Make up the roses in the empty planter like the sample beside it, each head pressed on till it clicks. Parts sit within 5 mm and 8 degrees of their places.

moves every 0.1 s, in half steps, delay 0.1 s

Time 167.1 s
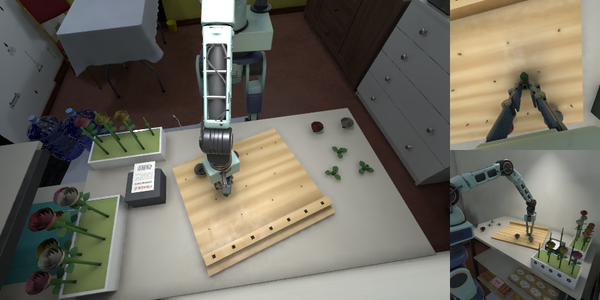C558 R491672321500600500411500455015e494541383

hold
hold
R498486501
R496464501
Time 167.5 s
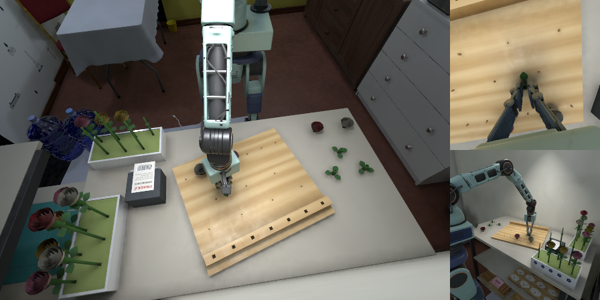C558 R491671321500600500411500455013e494541383

R483444512500504500500
R462434532500512500500
R443434544500522500500
R434446549502530499500
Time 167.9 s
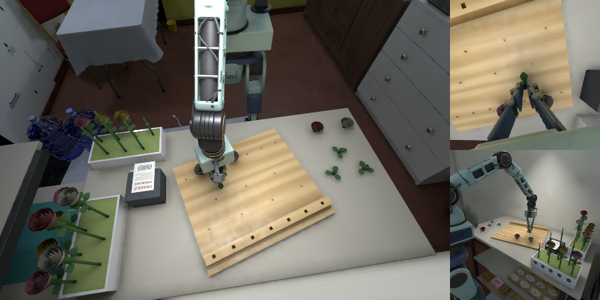C558 R483657327500600499407500463013e491528390

R434456549502534499500
R434460549502536499500
R432460550502536499500
R436460549500536500500
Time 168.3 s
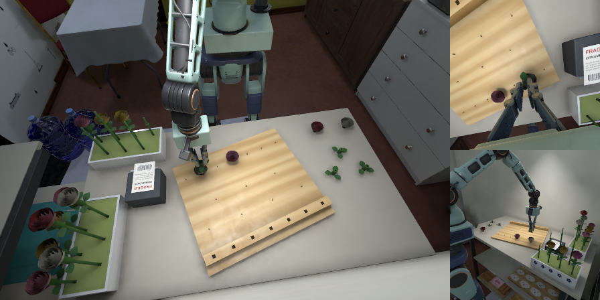C558 R469648338501600499401501489012e486518398

R436460549501536502500
R436462549503534501500
R434462549502534499500
R434462549500536500500
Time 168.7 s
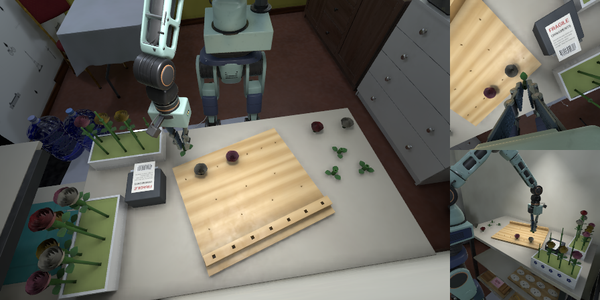C558 R454639348501600499401501516012e482510406

R433460552500536500500
R435460551502536499500
R434462549502536499500
R434462549503536501500
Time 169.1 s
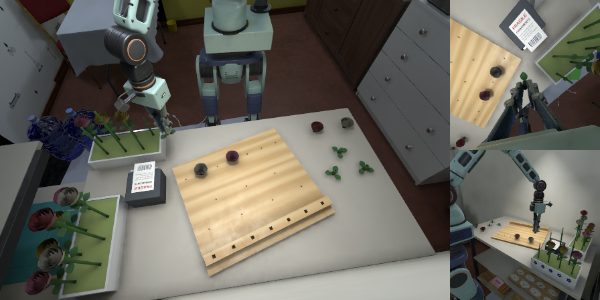C558 R440631359501600499410501543012e479504414

R435462551501536502500
R432462555500534500500
R429472553500528500500
R431490551502520499500
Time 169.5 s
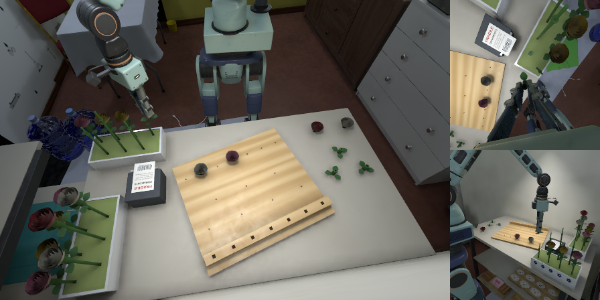C558 R427623370501600499422501563012e477501419

R448510539502512499500
R473530522
R496532506
R500518500
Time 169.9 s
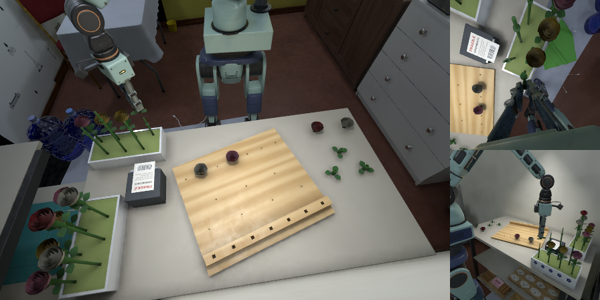C558 R418628376501600499427501568012e471503419

hold
R500500500
hold
hold
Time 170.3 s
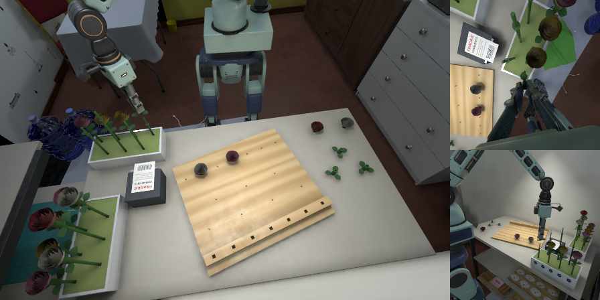C558 R418628376501600499427501568012e471503419

R499512498
R499524498
R499526498
R500520500
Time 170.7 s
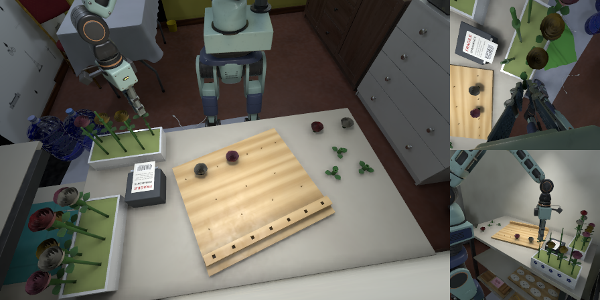C558 R418631376501600500427501568012e470504417

R501516502
R500512500
R500508500
hold
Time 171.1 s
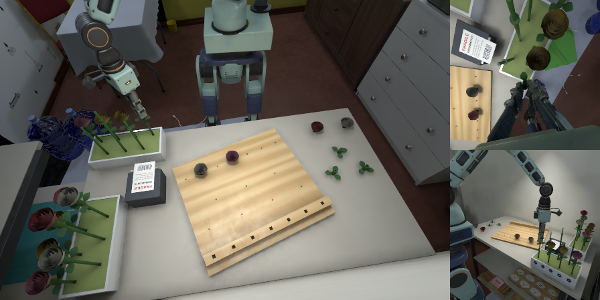C558 R418635376501600500427501568012e468506416

hold
hold
R500514500
R500528500500502500500
R500532500500504500500
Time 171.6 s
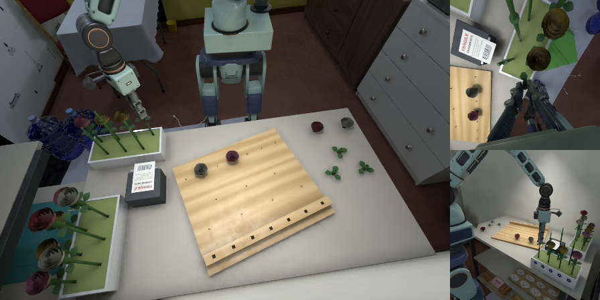C558 R418636376501600499427501568012e468507415

R500530500
R500522500500502500500
R500514500500502500500
hold
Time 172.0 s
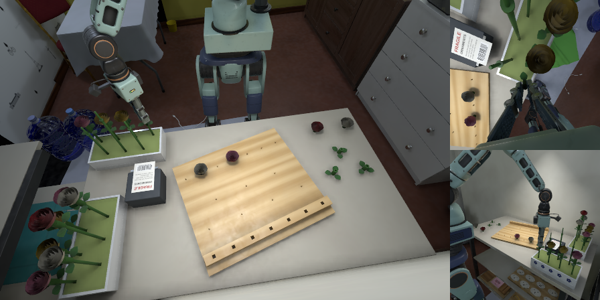C558 R418642376501600500428501570012e466510413

hold
hold
R502500499500500500512
hold
